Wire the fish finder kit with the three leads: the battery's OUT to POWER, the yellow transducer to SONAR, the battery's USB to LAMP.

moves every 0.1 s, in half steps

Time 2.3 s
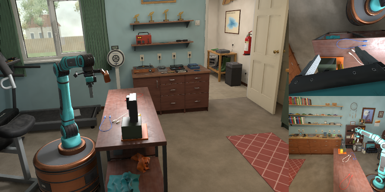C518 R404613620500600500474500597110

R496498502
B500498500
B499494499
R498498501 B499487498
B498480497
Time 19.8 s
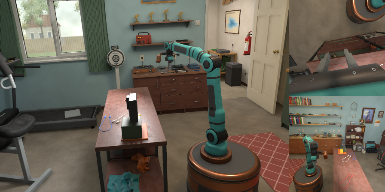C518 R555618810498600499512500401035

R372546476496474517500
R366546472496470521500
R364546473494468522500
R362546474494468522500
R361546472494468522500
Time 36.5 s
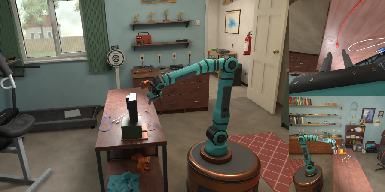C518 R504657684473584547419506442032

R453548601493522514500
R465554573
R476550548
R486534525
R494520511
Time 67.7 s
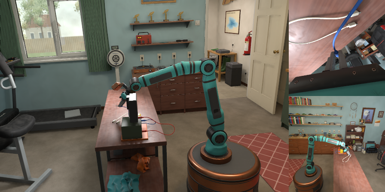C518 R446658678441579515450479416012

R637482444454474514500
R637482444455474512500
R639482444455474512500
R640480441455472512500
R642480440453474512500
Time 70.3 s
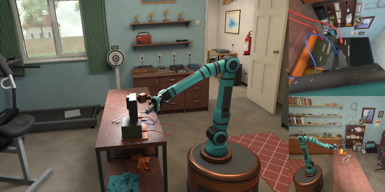C518 R496647612442521422500404474012

hold
R494496500500498500500
R487496499
R480496499
R480496498
R482496499498500501500
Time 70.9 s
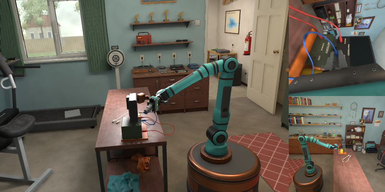C518 R493647611442521421501404474012

R483496500
R481498501
R478498500
R478498498
R475500497
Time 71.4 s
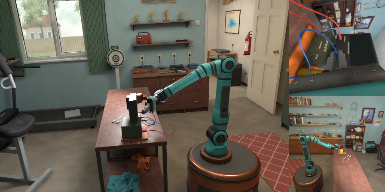C518 R489646611442520421501403475012

R477498496
R477498496
R477498496
R477498496
R475498497
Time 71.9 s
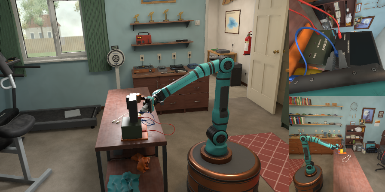C518 R486646611442520421501403474012

R475498497
hold
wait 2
R497498499
R504498498
hold
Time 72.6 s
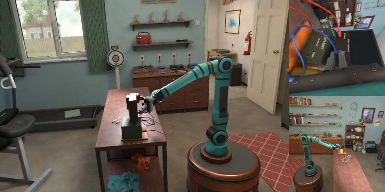C518 R484646611443521421501403474012

R504498500
hold
hold
R504498500500500500516
hold
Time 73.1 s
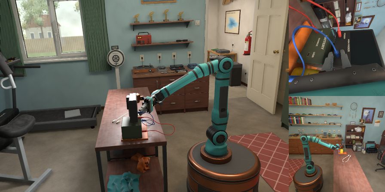C518 R484647611442520421501403474028

hold
hold
R510494509
R522490523
R538486545
R549484567503498501500
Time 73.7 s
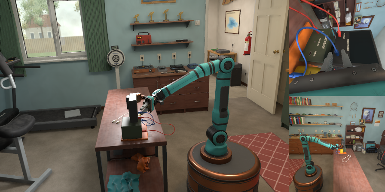C518 R487646614442520421501403475028

R545486583509494501500
R529490598520486501500
R511498601529478501500
R497504598536472503500
R489508591539470501500
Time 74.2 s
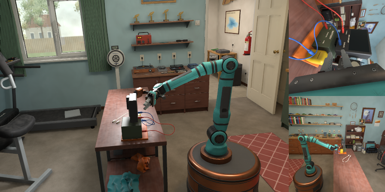C518 R492644632450530419505407463028

R484508584540468503500
R481506581541468505500
R478506580541468505500
R473508578540468508500
R467508574540468508500
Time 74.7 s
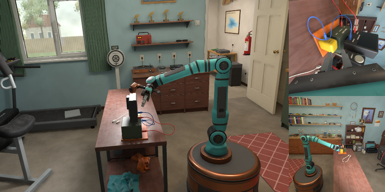C518 R489646648466550421518421442028

R457510569539470510500
R447510560539470512500
R439512551538470515500
R430512539537470517500
R423514527536472520500
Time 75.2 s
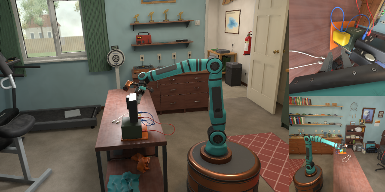C518 R478649660476568430538441429028

R418514516535472522500
R415514504536474524500
R416514495535472527500
R416514489533472528500
R417516486532472530500
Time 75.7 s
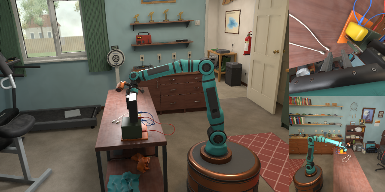C518 R461652661477579444560466427028

R418520484530474531500
R417526482528474532500
R420538478525474531500
R422552473521478526500
R436560474516484519500
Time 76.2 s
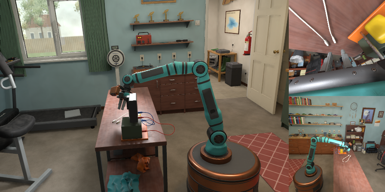C518 R444658657469584454577493436028

R455560475
R476546484505496507500
R492526490
hold
hold
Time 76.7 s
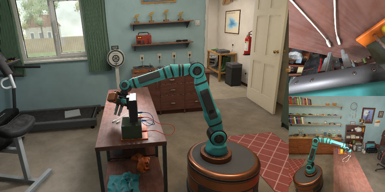C518 R438667654467584457579500439028

hold
hold
R505514496500498500500
R510530492500496500500
R513548488500494500500
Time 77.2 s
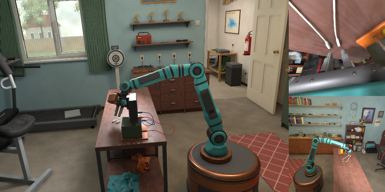C518 R439670653467584456580500440028

R513556488500494500500
R511554491
R509544494
R506534498
R504526498
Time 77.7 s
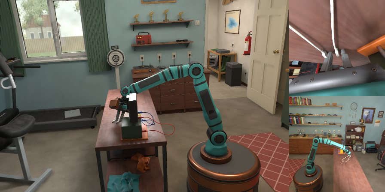C518 R440680652468584456581500442028

hold
hold
R502500499
R502500499500500500472
hold
hold
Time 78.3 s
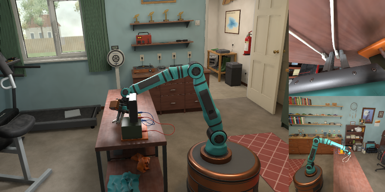C518 R441681652468584456581500442008

hold
R502496499
R502478499
R502454499
R508422503499502498500
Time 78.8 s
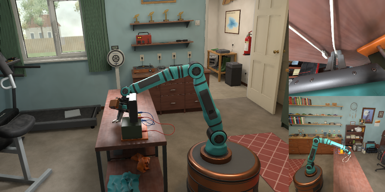C518 R441678652469584456581500442008

R516400508496504495500
R535394518490510487500
R557400529482516477500
R575422536475522471500
R585446543472524468500
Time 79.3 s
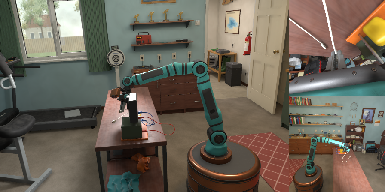C518 R449660657474583450575484435008

R589464544471524466500
R590474546471524466500
R590476546469524467500
R590478546468524470500
R589478544466524470500
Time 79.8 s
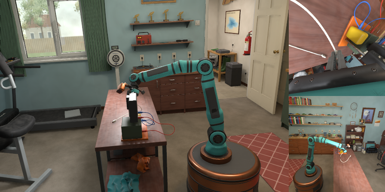C518 R467655666482575437557456430008

R589478544465524471500
R588478542463526474500
R589476539464526476500
R591476532462524476500
R592474525463524478500
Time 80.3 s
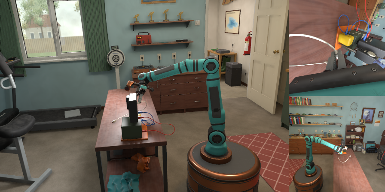C518 R484651674481561423535430437008

R593474512461524479500
R591472495460526482500
R582472469459526484500
R566472445459526484500
R545476424458526487500
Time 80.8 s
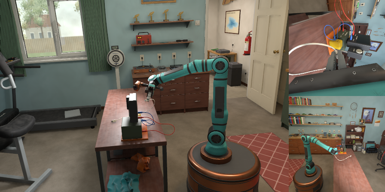C518 R500646670473540413515412455008

R527478411458526487500
R511480405457526489500
R500482403458526491500
R492482402457526494500
R483484399457526494500
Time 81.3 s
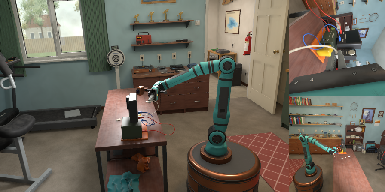C518 R501642651459517410503402480008

R472486393460524497500
R458488392464522497500
R445492406476516499500
R436496427485510500500
R434498455
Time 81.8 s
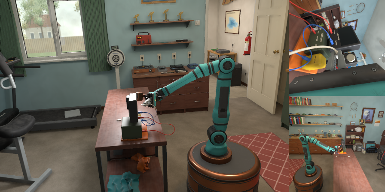C518 R491641633449500414500400499008

R441500477
R459500491
hold
hold
hold
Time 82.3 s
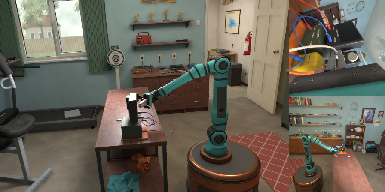C518 R485641631448500414500400500008

hold
R496498500500496500500
R489498500500492500500
R483498500499488498500
R478498500499490498500
R481496501500492500500
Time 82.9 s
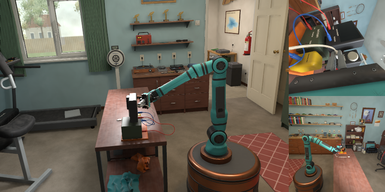C518 R482641631452500412499400500008

R485496500
R487496499
R488496498
R488498496
R485498495
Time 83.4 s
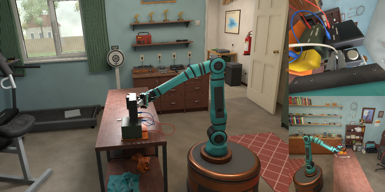C518 R480641631455500411500400500008

R485498495
R483498496
R485498495
R488498496
hold
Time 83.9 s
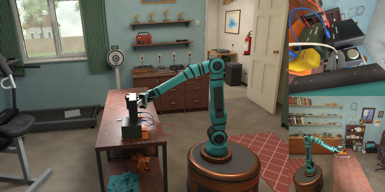C518 R478641631455500411500400500008

hold
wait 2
R498498496
R503498501
R504498500
hold
